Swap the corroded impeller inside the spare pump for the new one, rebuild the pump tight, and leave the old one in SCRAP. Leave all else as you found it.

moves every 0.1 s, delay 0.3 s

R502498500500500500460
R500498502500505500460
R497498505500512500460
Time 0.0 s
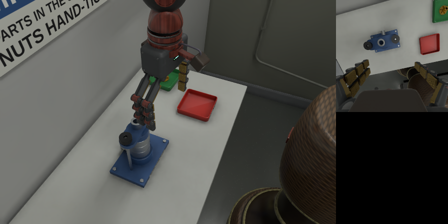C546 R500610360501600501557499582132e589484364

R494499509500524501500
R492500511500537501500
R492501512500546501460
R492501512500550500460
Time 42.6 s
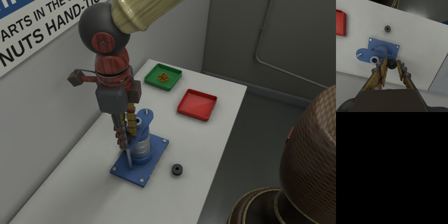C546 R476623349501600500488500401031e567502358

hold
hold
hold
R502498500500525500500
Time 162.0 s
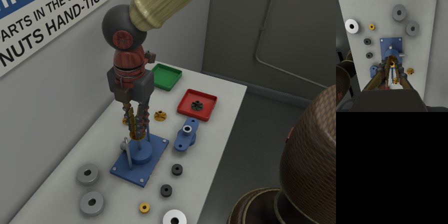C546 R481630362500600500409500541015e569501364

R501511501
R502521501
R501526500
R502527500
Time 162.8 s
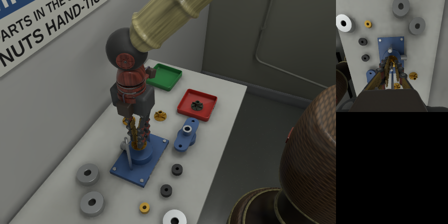C546 R481641362500600500409500541015e565507364

R501500500
hold
hold
R501499500500500500515
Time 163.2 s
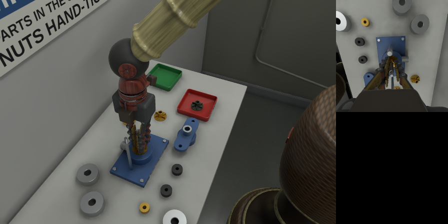C546 R481647362500600500409500541015e562509364

R501499500500500500513
hold
hold
hold
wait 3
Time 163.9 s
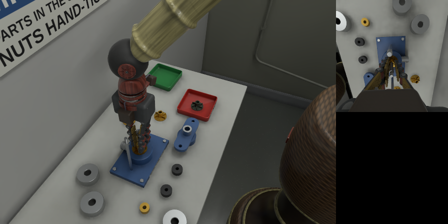C546 R481647362500600500409500541018e562510364

hold
hold
R502492501500500501540
R502484501500500501540
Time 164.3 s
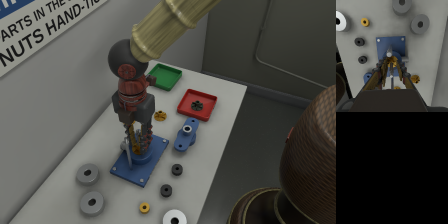C546 R481647362500600500409500541028e562509364

R502471500500500500540
R502460500500500500540
R501449499500500500539
R503445497
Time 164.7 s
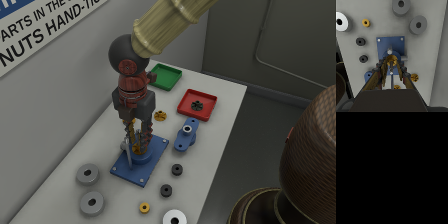C546 R481645362499600500409499541029e564508364

R507452489
R512464479
R520480464
R525491451
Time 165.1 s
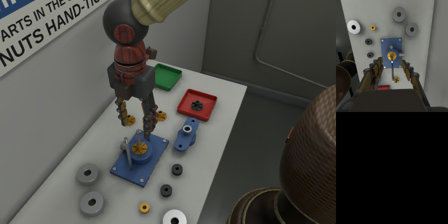C546 R481624361499600500409499541063e571499364

R530498442
R532500440
R532507441
R530516444
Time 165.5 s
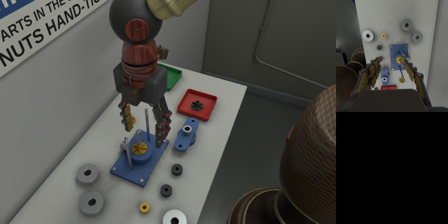C546 R489617345499600501409499541073e579493358

R526533452
R520545461
R514553476
R508552487
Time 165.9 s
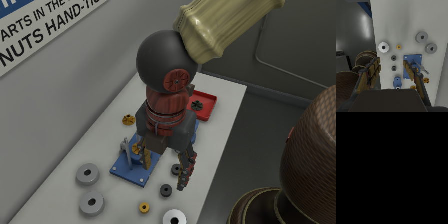C546 R500621324499600501409499541073e584492349

R504545496
R502536500
R501523501
R502514501
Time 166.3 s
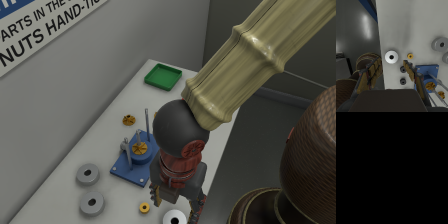C546 R505643312500600501409499541073e578500341

R501504500
hold
hold
hold
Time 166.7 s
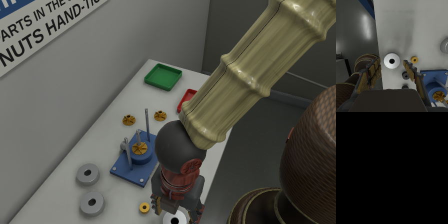C546 R506652312500600500409500541073e574505339

R501503501
R501507501
R501513501
R501515500
R502513500
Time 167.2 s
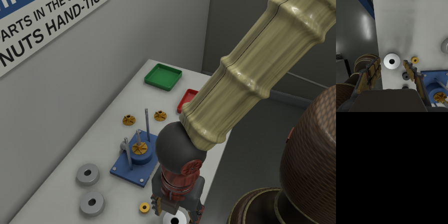C546 R506653312500600500409500541073e573506339

R501508500
R501503501
hold
hold
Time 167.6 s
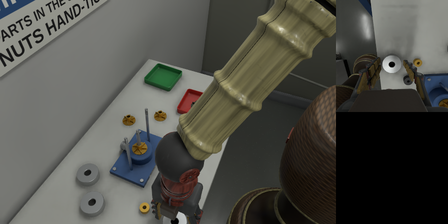C546 R506659312500600500409500541073e570510338

hold
hold
hold
R502497499500500500480
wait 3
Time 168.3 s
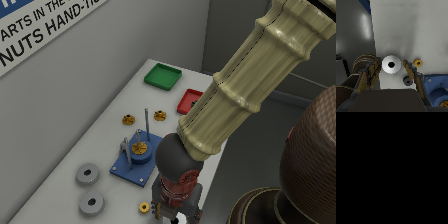C546 R506660312500600500409500541073e570510338

hold
hold
hold
hold
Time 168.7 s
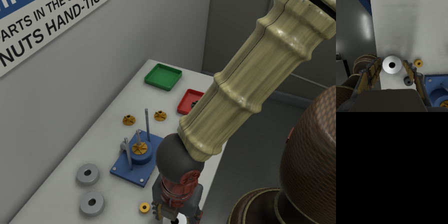C546 R506660312500600500409500541069e570510338

hold
R501493500
R501486500
R501472500
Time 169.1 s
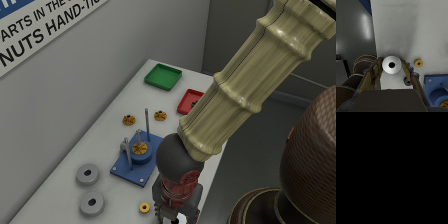C546 R506660312500600500409500541058e570510338

R502460501
R501446502
R500438504
R495435511
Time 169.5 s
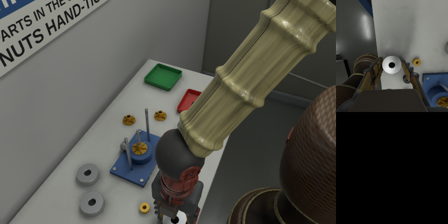C546 R506655312500600500409500541058e572507338

R490438521500500499500
R483448534
R477460545
R474476554
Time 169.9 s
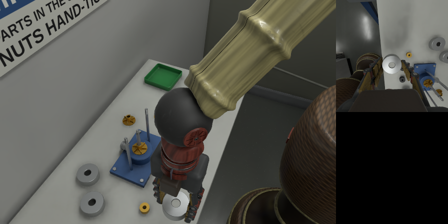C546 R505633314499600500409499541058e582496343

R472486559
R472494560
R473497558
R477502551
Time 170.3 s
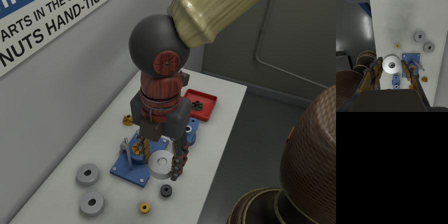C546 R498617328500600499409501541058e584491352

R481508542
R487516528
R492521517
R497519507
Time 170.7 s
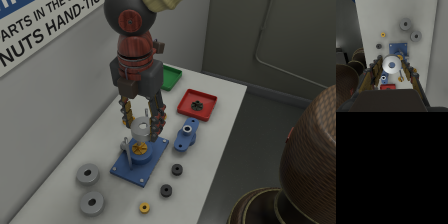C546 R485616353501600499409501541058e577494361

R500512503
hold
hold
R502497500
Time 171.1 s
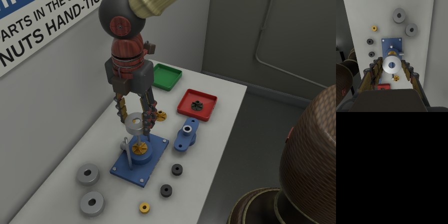C546 R481624361501600500409501541058e571499364

hold
hold
hold
R501502500
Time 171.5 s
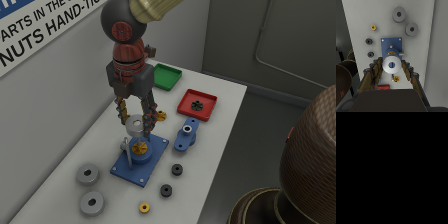C546 R481626362500600500409500541058e571499364

R501509500
R501521500
R500529500
R501534500
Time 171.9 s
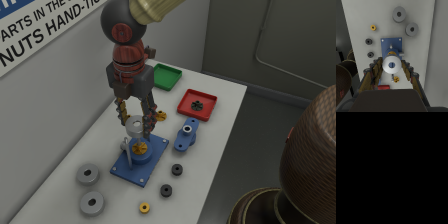C546 R481627361500600500409500541058e570500364

R501533501
R503528501
R502520501
R502512500
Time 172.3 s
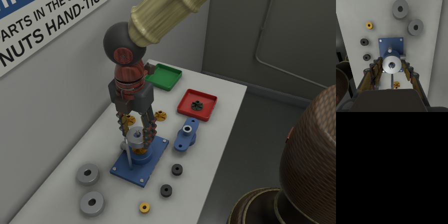C546 R480640361501600500409501541058e565505364

R502507500
hold
hold
hold
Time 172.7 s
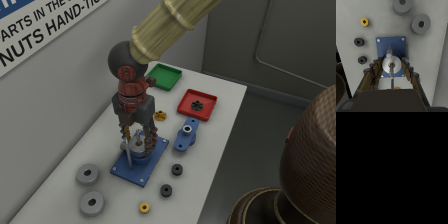C546 R481649361500600500409500541058e562510364

R501499500500500500514
hold
hold
hold
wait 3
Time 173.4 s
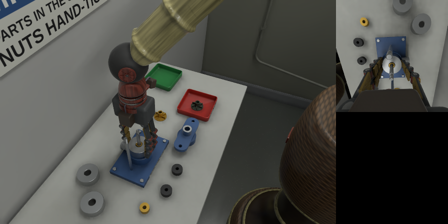C546 R481649361500600500409500541058e561511364

hold
hold
hold
R502492500
R502485500
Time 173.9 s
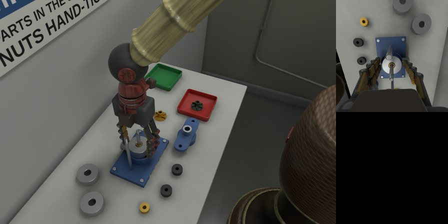C546 R481649361500600500409500541072e561511364

R501472500
R502461501
R502449501
R502444502500500500460
R504448507500500500460
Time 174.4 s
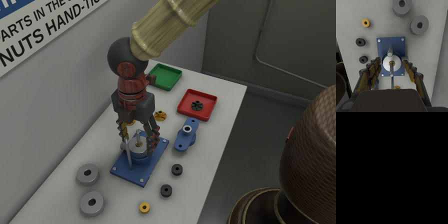C546 R481646361500600500409500541072e563508364

R507459516500500500460
R511474531
R516486545
R520495556500500499460
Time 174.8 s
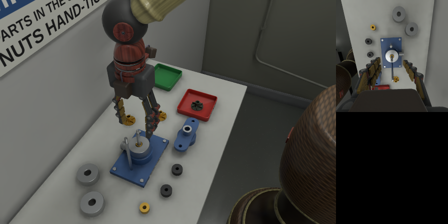C546 R481624362500600500409500541072e572498364

R521499561500500500463
R521508558
R519517551501501500500
R515534537
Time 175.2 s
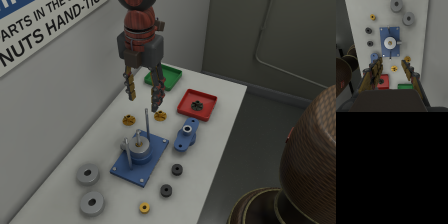C546 R487617379500600499409500541056e578494371

R509547525
R505554512
R502551504
R502543500
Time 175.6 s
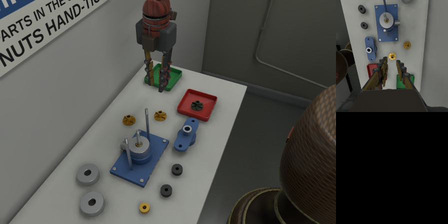C546 R494624399500600499409500542028e579495380

R501533500
R501522500
R501513500
R502505500
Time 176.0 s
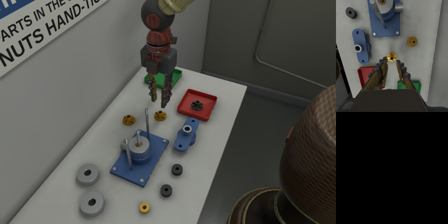C546 R495645402501600499409501542028e570504384

R502501500
hold
hold
R501504500
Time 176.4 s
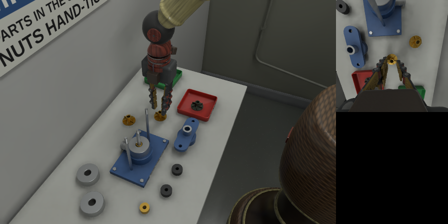C546 R495652403500600500409500542028e567508384

R501510500
R501513500
R501510500
R502505500
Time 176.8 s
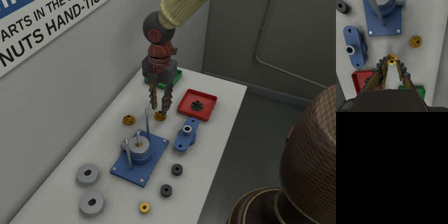C546 R495653402500600500409500542028e567508384

hold
R501498500
hold
hold
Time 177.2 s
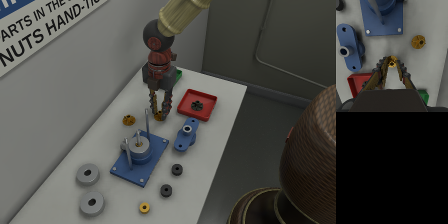C546 R495658402500600500409500542028e565511385

hold
R501498500500500500483
hold
hold
hold
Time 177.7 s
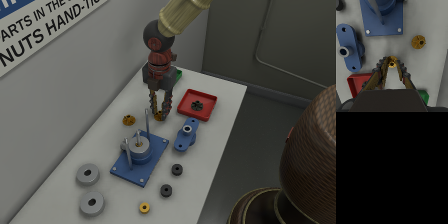C546 R495658402500600500409500542028e565511385

hold
hold
hold
hold
R502497501
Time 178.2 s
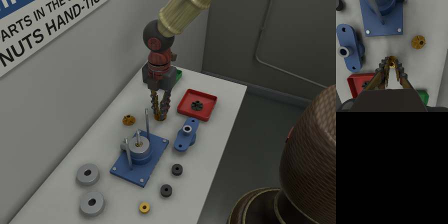C546 R495658402500600500409500542016e565511385

R502492501
R501484500
R501469500
R502456500
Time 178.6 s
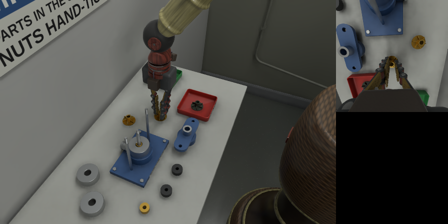C546 R495658402500600500409500542015e565511385

R502441500500499500500
R502434499
R499432493
R496438484
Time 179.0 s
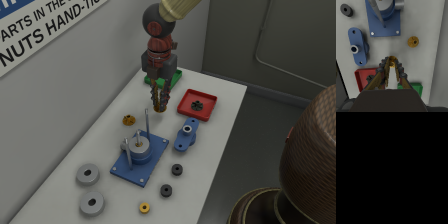C546 R495648402500600500409500542015e570505384

R490452468
R485467453
R482484441
R480494436
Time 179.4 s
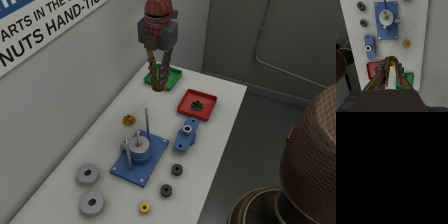C546 R494622400499600500409499541015e580494380

R482502440
R485505449
R490514465
R495522479
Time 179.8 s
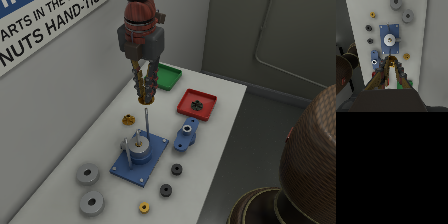C546 R485614375501600501409500541015e579493370

R499522492
R500514498
hold
R502500500
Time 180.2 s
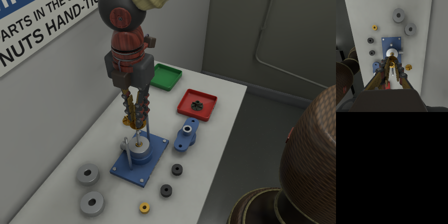C546 R481620362501600501409500541015e573497364

hold
hold
hold
hold
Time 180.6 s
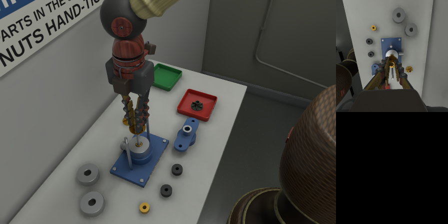C546 R481624361500600500409500541015e572499364

R501499500
R501501500
R501502500
R502503500
R502503500
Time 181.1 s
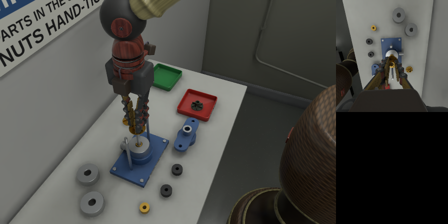C546 R481624361500600500409500541015e571499364

R502504500
R501503501
R501503501
R501503501
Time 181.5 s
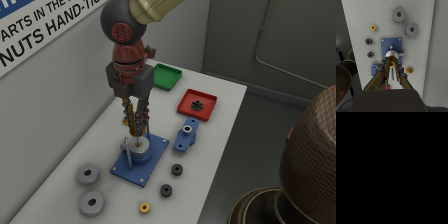C546 R481626361500600500409500541015e571500364

R502504500
R502504500
R502503500
R501501500
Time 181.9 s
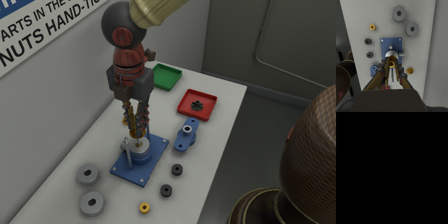C546 R481629361500600500409500541015e570501364

hold
hold
hold
R502504500
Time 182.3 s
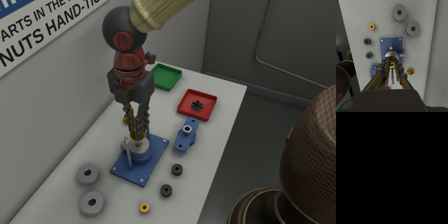C546 R481630361500600500409500541015e569501364

R502511501
R502520501
R501522501
R501519500
R502511500
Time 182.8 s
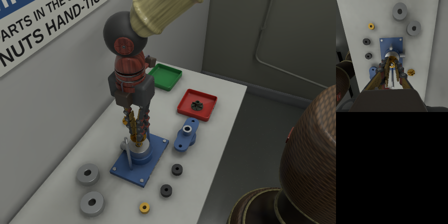C546 R481634361500600500409500541015e568502364

R502503500
hold
hold
R501499500500500500514
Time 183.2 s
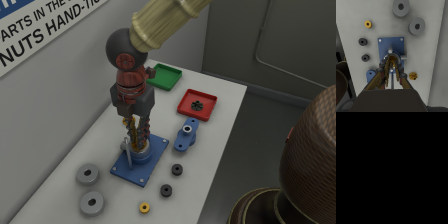C546 R481641361500600500409500541015e565506364

R501499500500500500513
hold
hold
hold
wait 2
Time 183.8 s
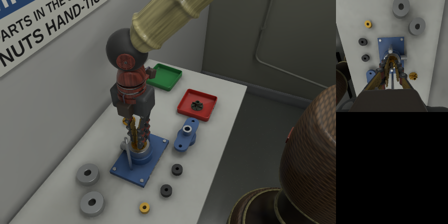C546 R481641361500600500409500541015e564506364

hold
hold
hold
R501492501500500500540
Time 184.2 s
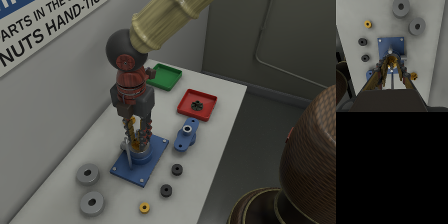C546 R481641361500600500409500541028e564507364

R502484500500500500540
R502470500500500500540
R502460499500500500540
R498453497500500501540
R495455492500500500540
